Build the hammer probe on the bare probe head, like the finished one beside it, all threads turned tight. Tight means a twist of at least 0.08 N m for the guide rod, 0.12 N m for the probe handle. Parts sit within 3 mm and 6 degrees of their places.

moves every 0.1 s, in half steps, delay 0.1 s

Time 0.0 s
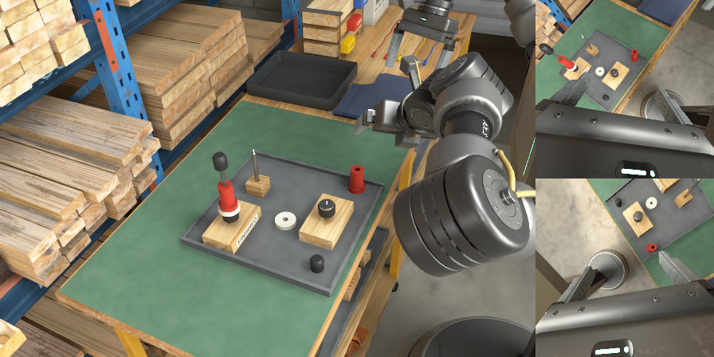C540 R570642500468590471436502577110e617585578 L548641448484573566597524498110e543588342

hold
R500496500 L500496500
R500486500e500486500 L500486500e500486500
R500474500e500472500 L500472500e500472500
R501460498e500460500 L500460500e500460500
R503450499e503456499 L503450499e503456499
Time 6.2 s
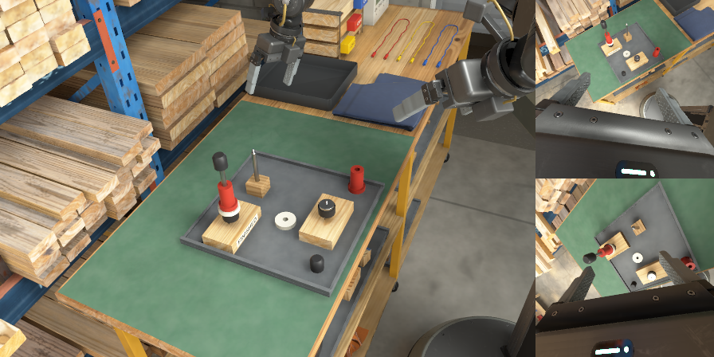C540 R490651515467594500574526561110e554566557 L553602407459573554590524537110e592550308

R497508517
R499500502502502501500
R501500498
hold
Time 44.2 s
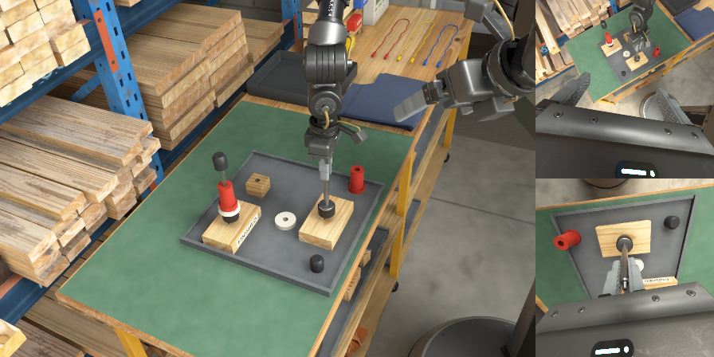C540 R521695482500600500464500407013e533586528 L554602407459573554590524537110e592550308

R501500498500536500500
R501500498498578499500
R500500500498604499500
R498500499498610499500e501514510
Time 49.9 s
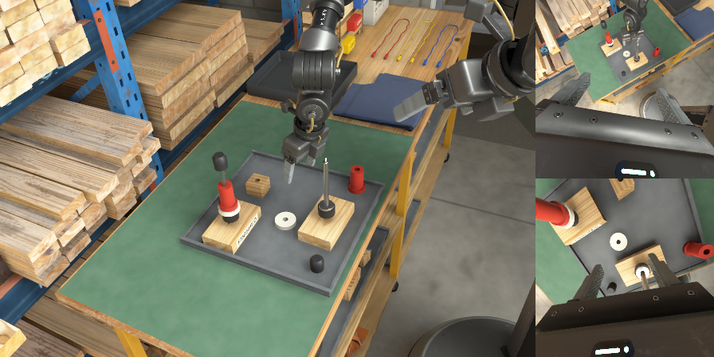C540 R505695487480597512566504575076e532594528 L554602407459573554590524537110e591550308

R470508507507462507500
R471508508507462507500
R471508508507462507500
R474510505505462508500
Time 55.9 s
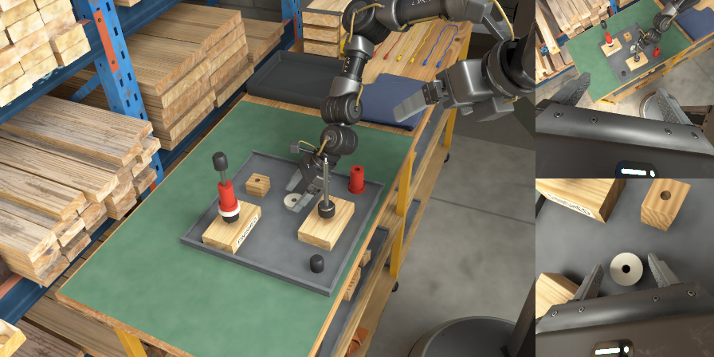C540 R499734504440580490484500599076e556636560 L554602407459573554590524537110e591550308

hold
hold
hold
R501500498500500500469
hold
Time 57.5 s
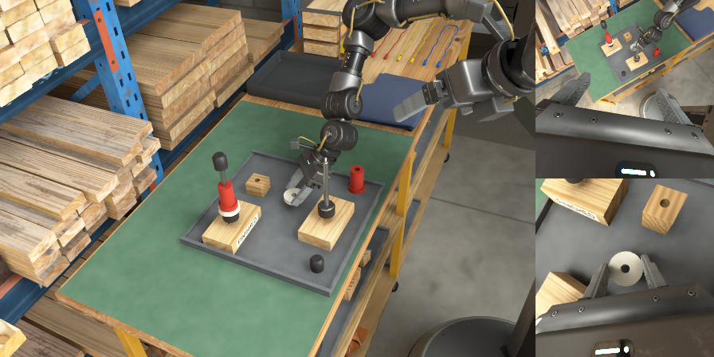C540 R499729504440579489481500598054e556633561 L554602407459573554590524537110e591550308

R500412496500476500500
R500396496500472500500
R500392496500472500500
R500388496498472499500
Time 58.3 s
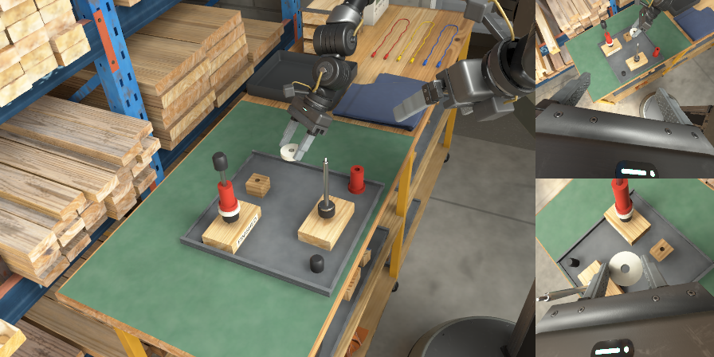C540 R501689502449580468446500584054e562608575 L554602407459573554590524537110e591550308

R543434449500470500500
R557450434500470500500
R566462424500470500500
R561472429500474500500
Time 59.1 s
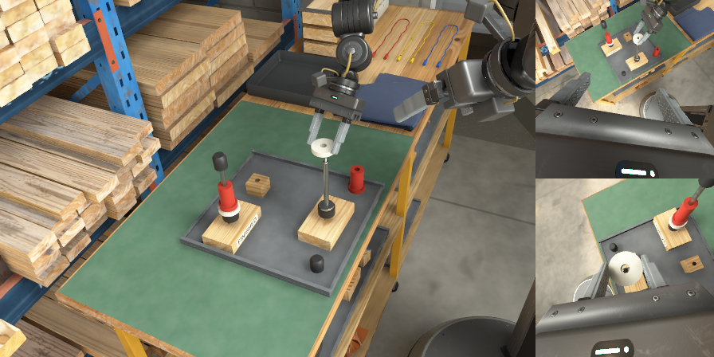C540 R520674481462579452421500562054e558598572 L554602407459573554590524537110e591550308

R503518499
R500512500
hold
hold
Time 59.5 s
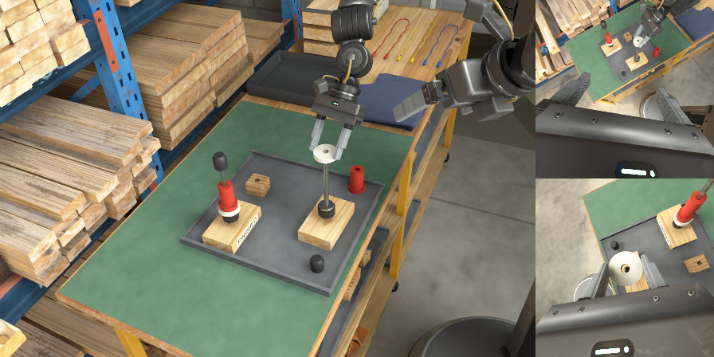C540 R520677480463580452421500561054e558601572 L554602407459573554590524537110e591550308

hold
hold
R500508500
R499518502e499506497
R500528500
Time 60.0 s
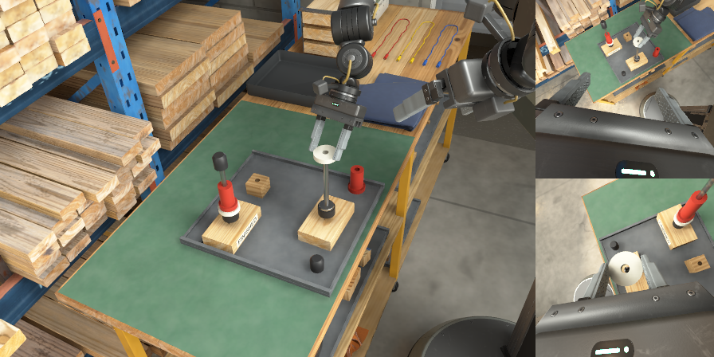C540 R520678480463580452421500561054e557601571 L554602407459573554590524537110e591550308

R502534501
R502548501
R499560502499500502500
R500578500
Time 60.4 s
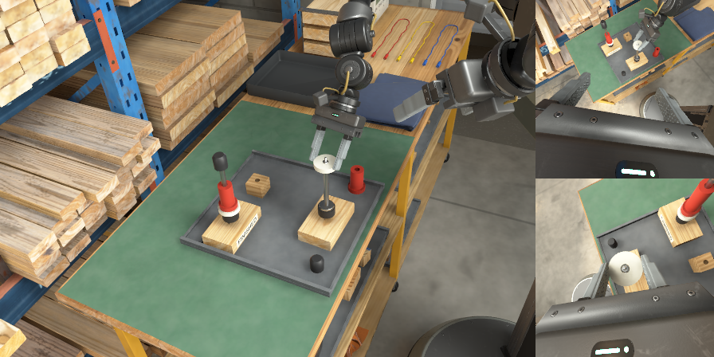C540 R520686480463580452421500561054e557605571 L554602407459573554590524537110e591550308

R500592500e497558486
R502598501
R502594501
R502578501
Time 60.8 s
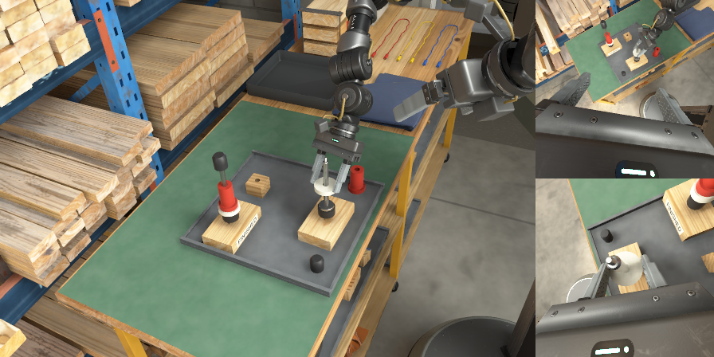C540 R520705480463579452421500561054e557617569 L554602407459573554590524537110e591550308

R500560500
R500536500
R502520501
hold
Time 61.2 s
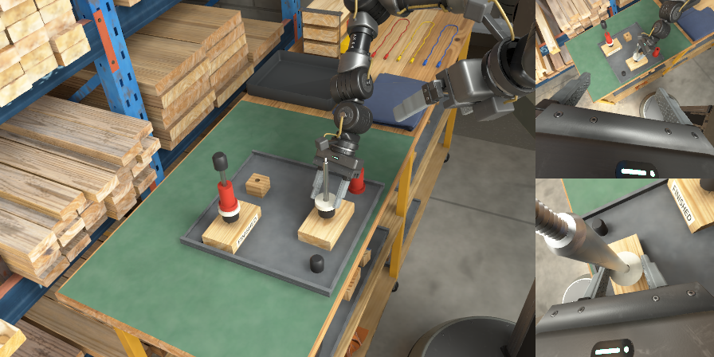C540 R520716480463579452421500561054e557626566 L554602407459573554590524537110e591550308

hold
R501500498
hold
hold
R500500500500500500514
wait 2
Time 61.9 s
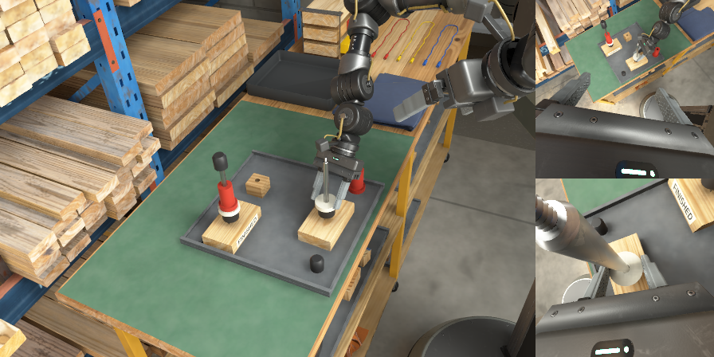C540 R520716480463579452421500561054e557626566 L554602407459573554590524537110e591550308

hold
hold
hold
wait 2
R501484503503510499488
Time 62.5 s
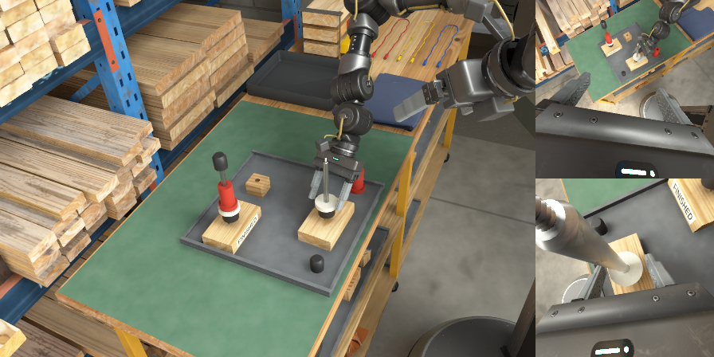C540 R520716480463579452421500561068e557626566 L554602407459573554590524537110e591550308

R501470506504520498500
R506472513503524495500
R514486523503522495500
R523498538503526495500
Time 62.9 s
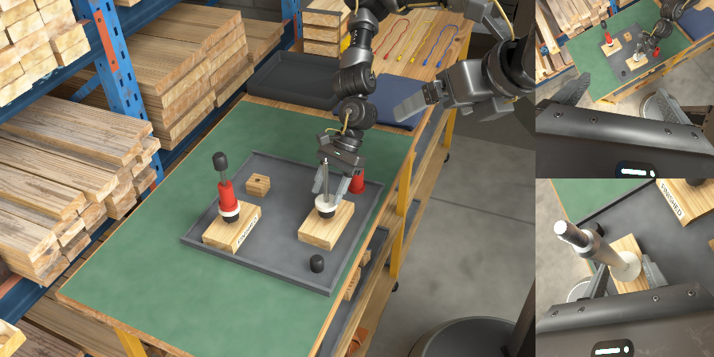C540 R521712482459581458429501571056e557624567 L554602407459573554590524537110e591550308

R532504551503534495500
R540508560503540492500e525498525
R543506564504540493500e523494524
R544506562504540493500
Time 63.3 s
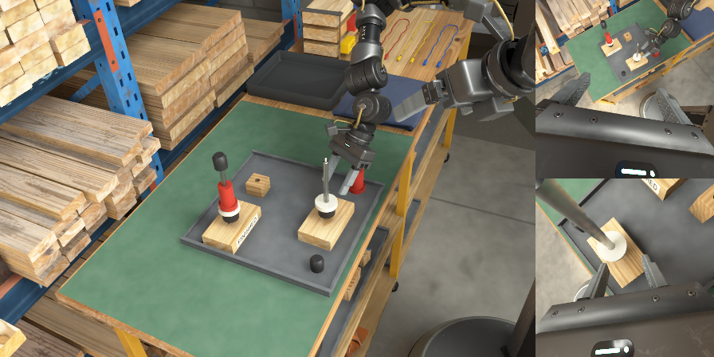C540 R528713492454584470448502586056e561624571 L554602407459573554590524537110e591550308

R544506562504540493500
R545508564504542490500
R544508562504542490500
R540506558504538493500
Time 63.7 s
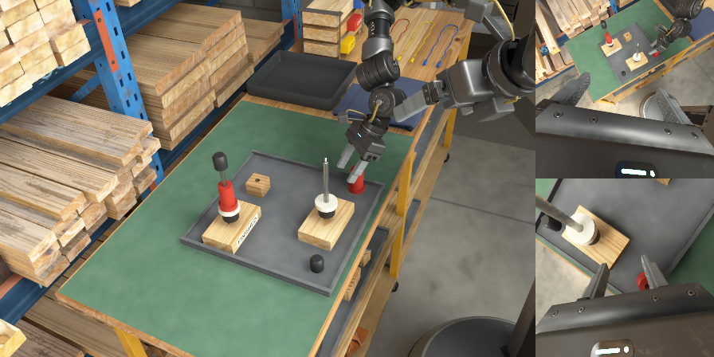C540 R537714505452587486475502597056e566623575 L554602407459573554590524537110e591550308

R535504550504532493500
R526504537503524495500
R516504524502516497500
hold
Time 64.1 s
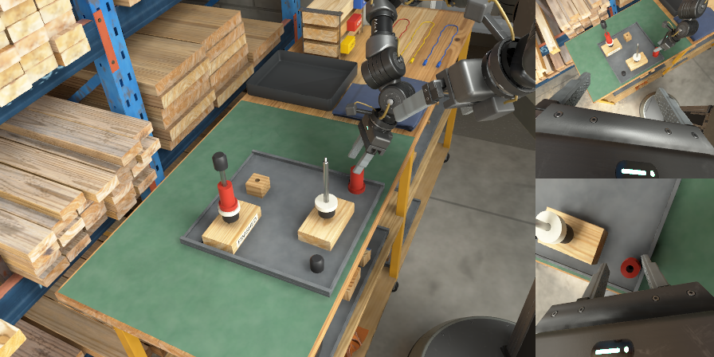C540 R543715514454589498495500600056e566622576 L554602407459573554590524537110e591550308

R502500504
hold
hold
hold
R501518498
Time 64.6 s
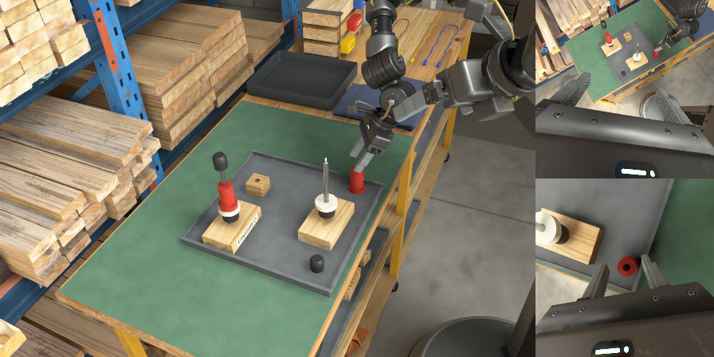C540 R543715515454589499497500600056e566621576 L554602407459573554590524537110e591550308

R501534498e509522501
R502544501e512526500
R499542502e513526501
R500536500
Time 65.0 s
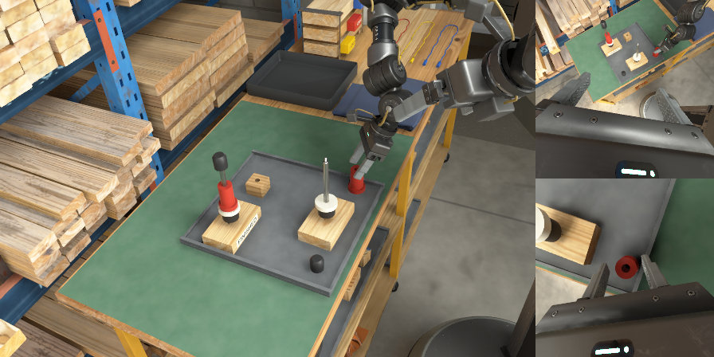C540 R544721515455589499497500600056e567625576 L554602407459573554590524537110e591550308

R500526500
hold
R500504500
hold
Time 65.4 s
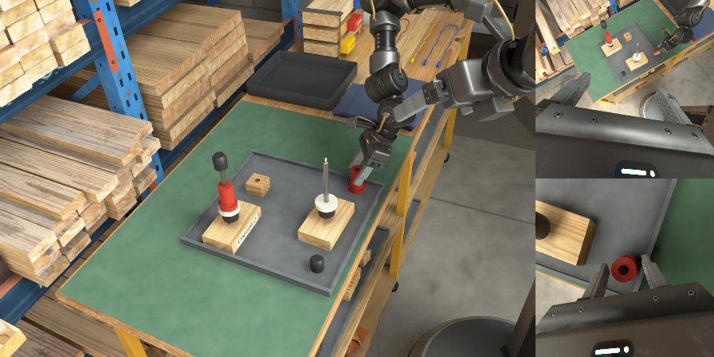C540 R543726515455589499497500600056e569629576 L554602407459573554590524537110e591550308

hold
hold
R500500500500500500466
hold
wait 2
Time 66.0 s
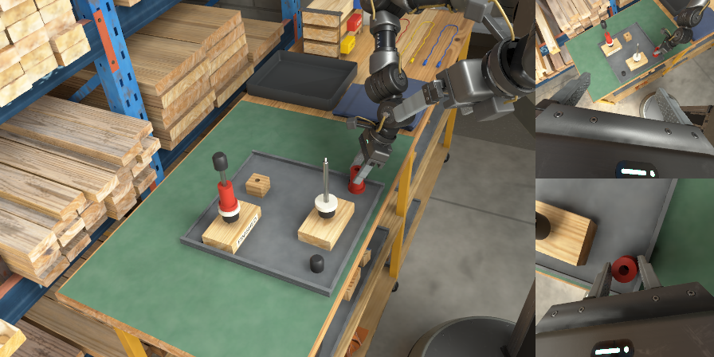C540 R543726515455589499497500600036e569629576 L554602407459573554590524537110e591550308

hold
hold
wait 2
R502482501
R501464498500498500500
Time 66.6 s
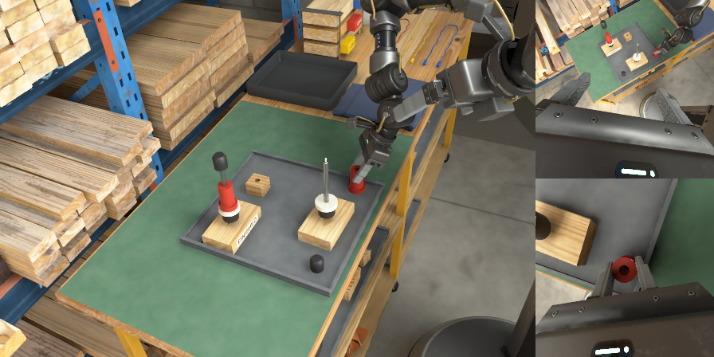C540 R543726515455589499497500600035e569629576 L554602407459573554590524537110e591550308

R499440497500490500500
R500422496500482500500
R496406491500474500500
R490396482499468502500e496426514
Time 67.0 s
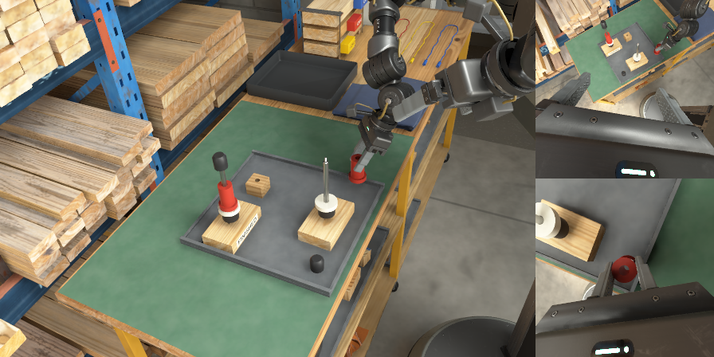C540 R543714515455589495488500599035e569622578 L553602407459573554590524537110e591550308

R480400468501468503500e475428494
R471408456502468501500e460432477
R460408440500468500500e450432467
R454410434500466500500e451426462
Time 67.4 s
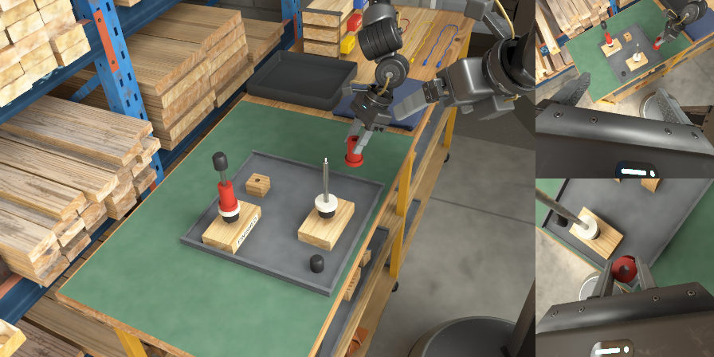C540 R539695508458589485466500594035e565608578 L554602408459573554590524537110e591550308

R452406430499464502500
R453404431501462503500
R456402430499464502500
R457406433500466500500
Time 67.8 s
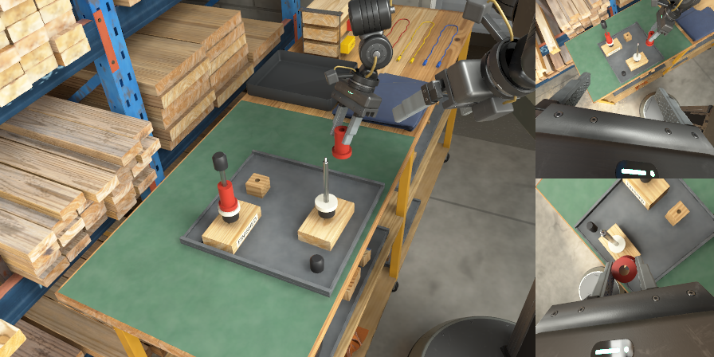C540 R530677494463589475444500583035e557594571 L553602407459573554590524537110e591550308

R456412438500468500500
R462424443499470502500e485450467
R473450457499476502500e489470479
R484480473499480502500e493492489
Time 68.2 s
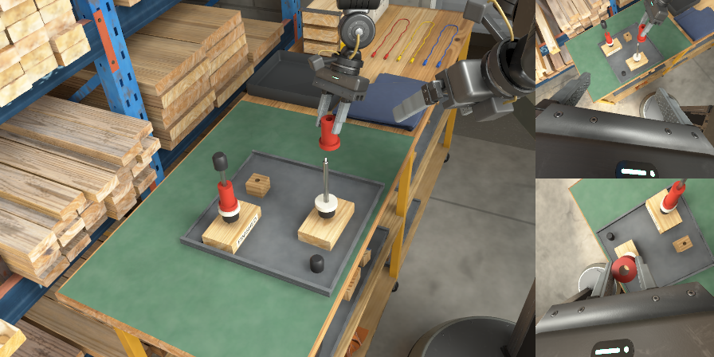C540 R522661482469589467427500569035e553583564 L553602407459573554590524537110e591550308

R495514490499486502500e495514497
R498536499499490502500e496526502
R502538501
R502528501500498500500
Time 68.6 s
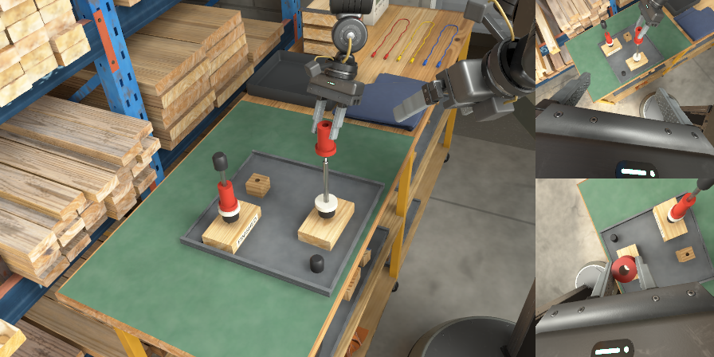C540 R520665480472589464421500561035e551584562 L554602407459573554590524537110e591550308

hold
R503502499
hold
hold
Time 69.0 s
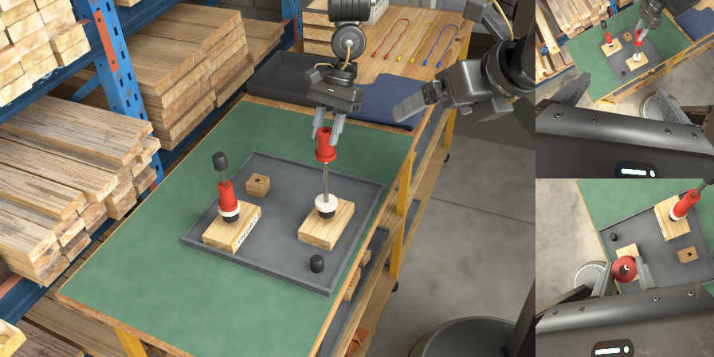C540 R520667480472589464421500561035e551587562 L553602407459573554590524537110e591550308

hold
R502506501
R500514500
R500522500
R501526498
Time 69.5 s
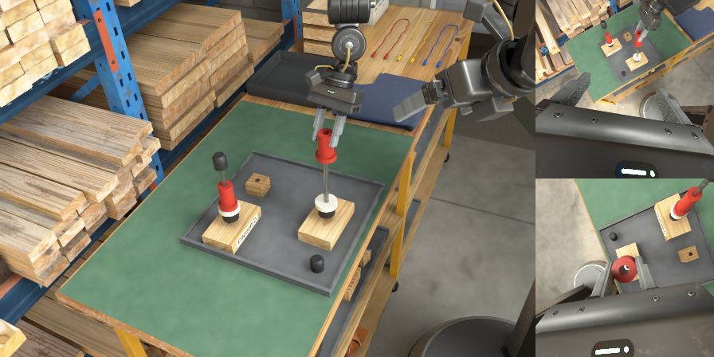C540 R520669480472589464421500561035e550588562 L553602407459573554590524537110e591550308

R503540499
R502552501
R502570501
R502582501e495554497
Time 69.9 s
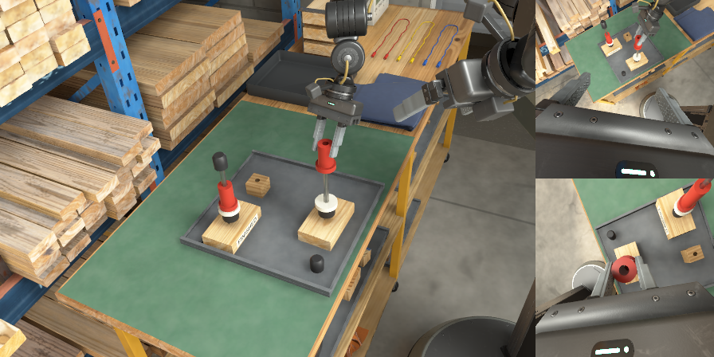C540 R520678480472589464421500561035e549594562 L554602407459573554590524537110e591550308

R502590501
R502584501
R504568500
R503550499
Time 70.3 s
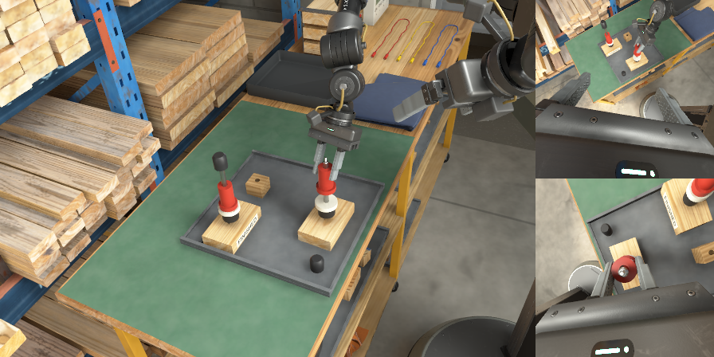C540 R520695480472589464421500561035e548606561 L553602407459573554590524537110e591550308

R503530499
R502516501
hold
hold
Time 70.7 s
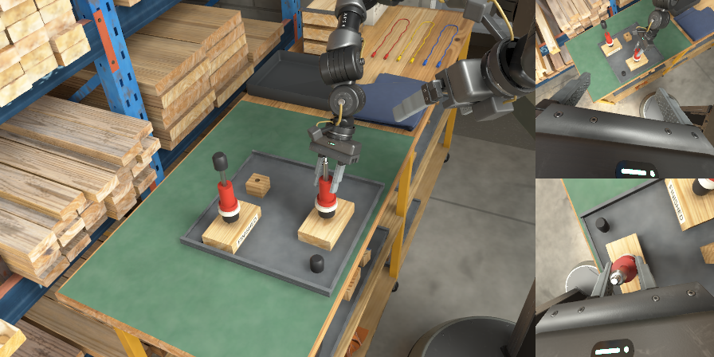C540 R520704480472589464421500561035e549613560 L553602407459573554590524537110e591550308

hold
R501500498500500500513
hold
hold
hold
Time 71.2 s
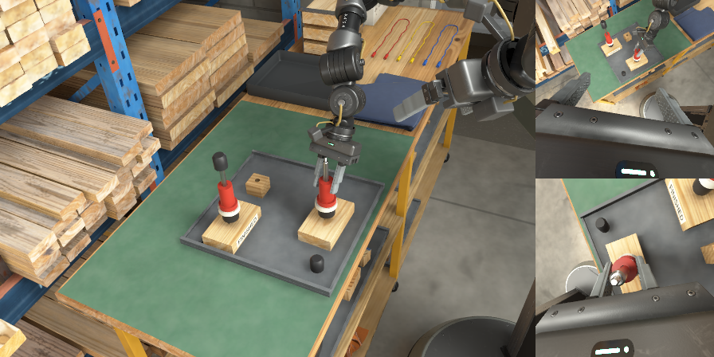C540 R520704480472589464421500561045e549613560 L554602407459573554590524537110e591550308

hold
hold
R501484503500500500506
R500464500
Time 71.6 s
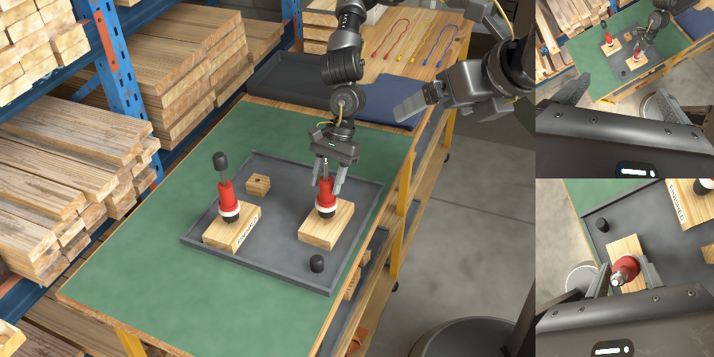C540 R520704480472589464421500561054e548613560 L554602407459573554590524537110e591550308

R498436496501500498500e493450496
R496424488502504497500e484438488
R493440470505508496500e466444460
R487472449508514491500e450464424
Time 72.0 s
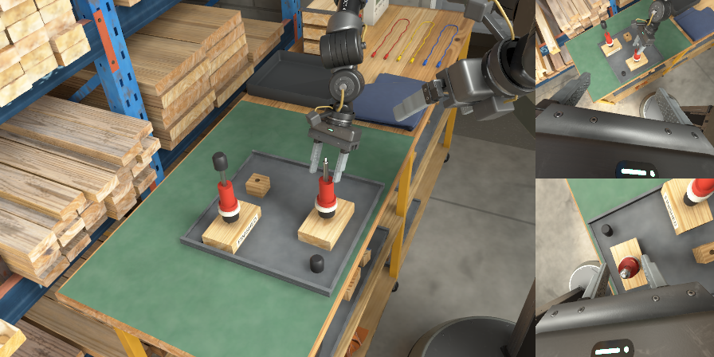C540 R520691479472590465422500563054e547604560 L554602407459573554590524537110e591550308

R478500425513522487500
R471516407515528483500
R472524398515530483500
R474530401516532482500
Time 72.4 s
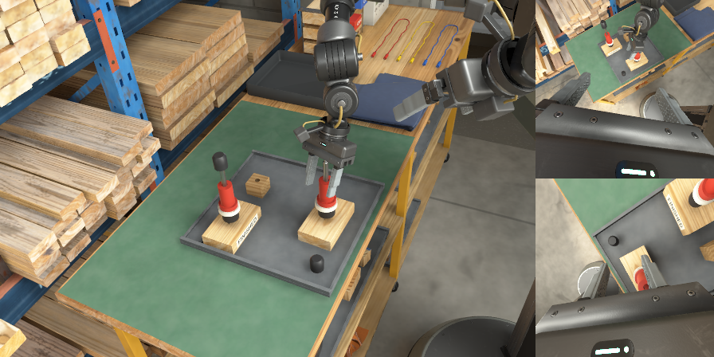C540 R515691463477594477433501574054e536599539 L554602407459573554590524537110e592550308

R480544422516532482500
R488564443514532481500
R496588472512530481500
R500602488510530480500
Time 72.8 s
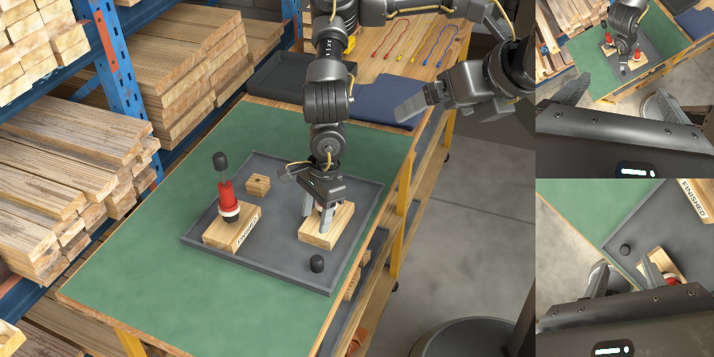C540 R512702448486599491451501587054e529604510 L554602407459573554590524537110e591550308

R502602501509528482500
R503588502508524484500
R503564502505518489500
R504540500501510494500
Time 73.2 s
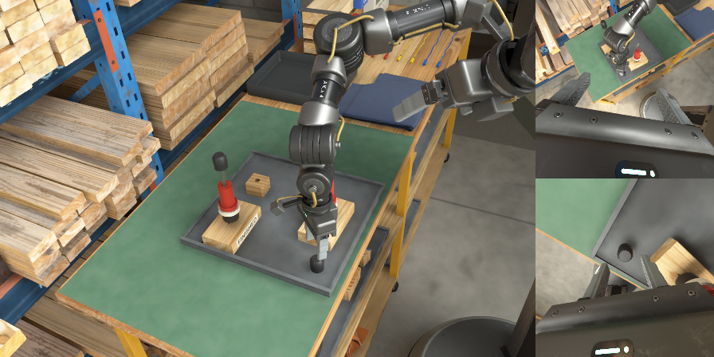C540 R512721448498600499468500595054e531619498 L553602407459573554590524537110e591550308

R502516501501504498500
hold
hold
hold
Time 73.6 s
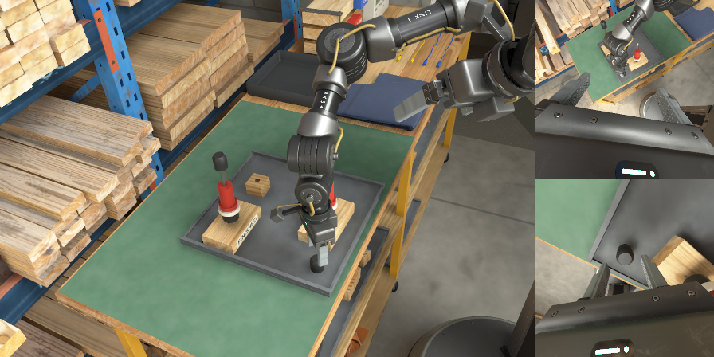C540 R513725448500600500471500596054e532623496 L554602407459573554590524537110e592550308

hold
R498516499
R498534499
R500546500
R499544502e508524484
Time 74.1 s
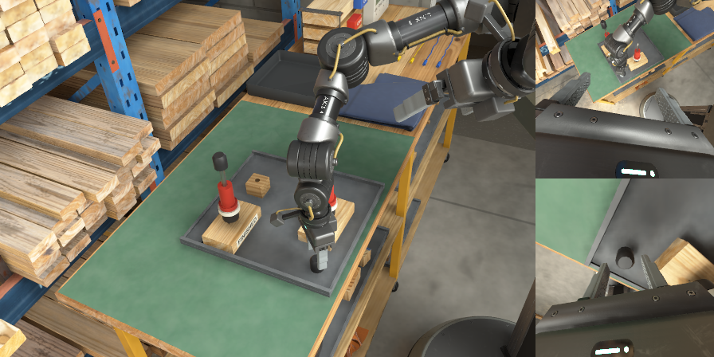C540 R513729448500600500471500596054e533625495 L554602407459573554590524537110e592550308

R499536502
R500526500
hold
R500504500
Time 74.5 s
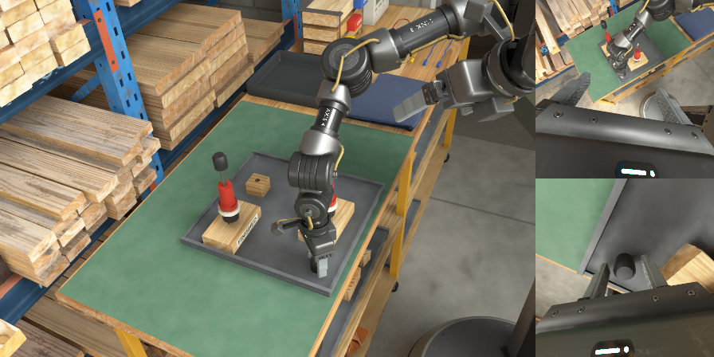C540 R512736448500600500471500596054e534630492 L554602407459573554590524537110e591550308

hold
hold
R500500500500500500465
hold
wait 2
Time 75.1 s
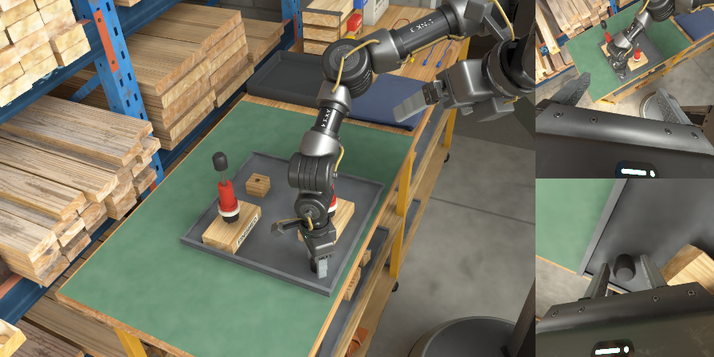C540 R512736448500600500471500596046e534630492 L554602407459573554590524537110e591550308

hold
hold
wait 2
R501484498
R501468498500498500500
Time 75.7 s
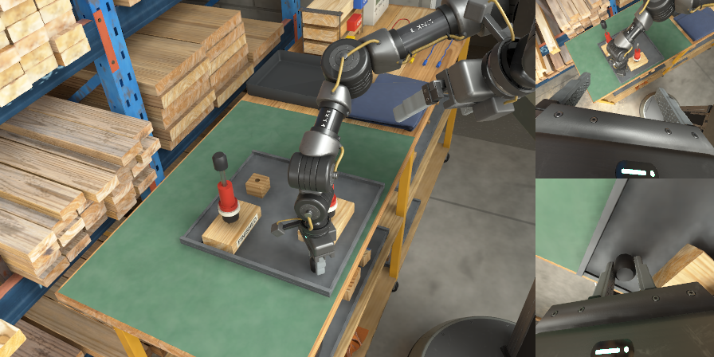C540 R512736448500600500471500596033e534630492 L554602407459573554590524537110e591550308

R500460500500492500500
R501458503500484500500
R501448503500474500500
R500434500500468500500
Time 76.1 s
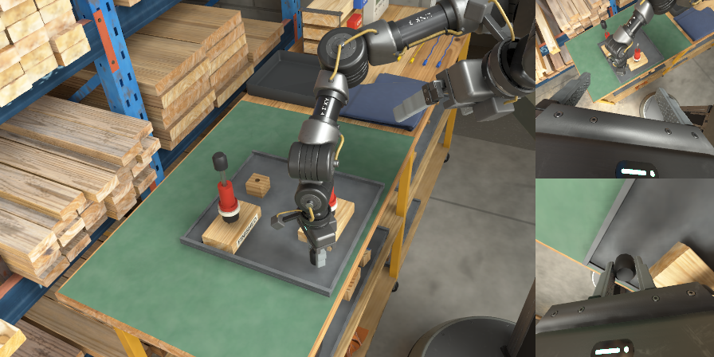C540 R512728448500600500464500593033e533625494 L554602407459573554590524537110e591550308

R501426506501462498500
R503424514501460498500
R507428523501460498500
R510432532500460500500
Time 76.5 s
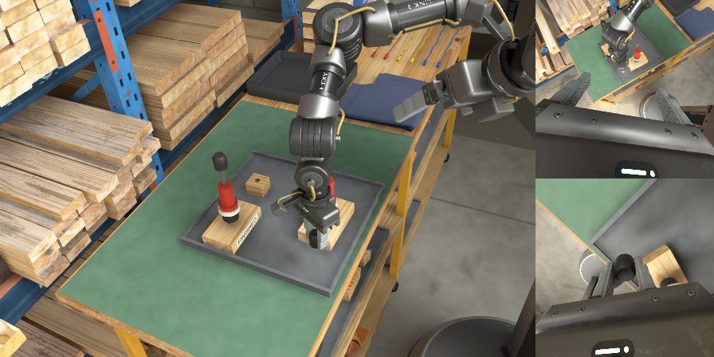C540 R513713449500600500440500580033e530613498 L554602407459573554590524537110e591550308

R511436542500460500500
R512436545498460499500
R514436546499460497500
R514434546501460498500e506436544
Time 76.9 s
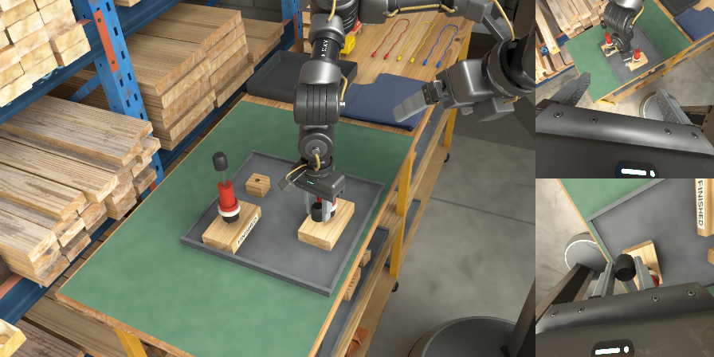C540 R515700458500600500420500560033e529601507 L554602407459573554590524537110e591550308

R514436546500460500500e510436549
R514436546500458500500
R514438546501460498500
R512434545501460498500
